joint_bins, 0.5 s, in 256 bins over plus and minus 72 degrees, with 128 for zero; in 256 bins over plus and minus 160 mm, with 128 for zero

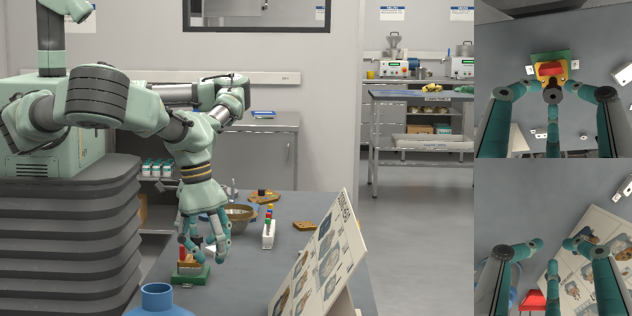R joints 116 52 -126 130 -123 79 -125, 426 -260 149, 21 -2 -98, 98 -1 21, 35, tips 0 -26 147, 22 13 147, -22 13 146. L joints 95 13 -106 121 113 -90 67, 353 3 101, 0 0 -100, -39 92 0, 41, tips 0 28 146, 24 -14 146, -25 -15 146. Torso joints 416. Base. Camera 598 -1618 600, -9 98 -19, 100 9 0

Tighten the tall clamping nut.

128 128 128 128 128 128 128 63 128 128 128 128 128 128 128 128 128 135 126 120 129 126 140 192 58 128 124 128 124 130 129 130 130 128 127 128 128 128
